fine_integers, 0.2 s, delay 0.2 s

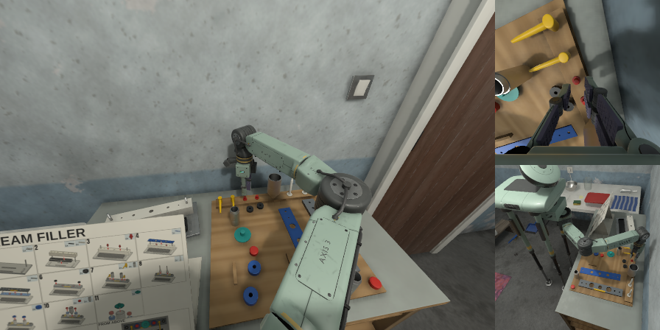R 798 -86 864, 0 0 -100, 94 -35 0, 24. Base. Head -9 34. Camera 244 -13 1361, 82 -12 -55, -15 -99 0
79789,-8634,86441,25786,17902,-48,2386,0,0,0,-1501,5879

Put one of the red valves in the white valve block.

79529,-8491,84052,25786,17902,-45,2383,-10,-18,1,-1501,5879
